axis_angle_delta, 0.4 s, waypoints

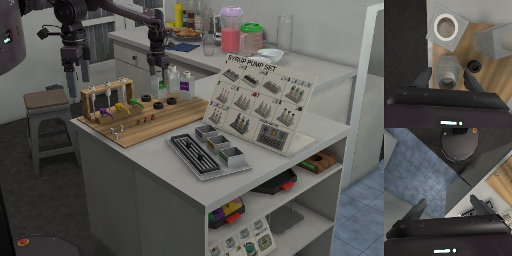R 402 -189 349, 0 0 -100, 0 100 0, 110. L 510 583 95, 0 0 -100, 71 -70 0, 79. Base. Camera 802 -1362 783, -7 90 -43, 100 7 -1

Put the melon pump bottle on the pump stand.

right position: 0.0 0.0 0.0; rotation: 0.72 0.69 0.02 0.1
left position: 0.0 0.0 0.0; gripper: 3.9
base: 0.0 0.0 0.0
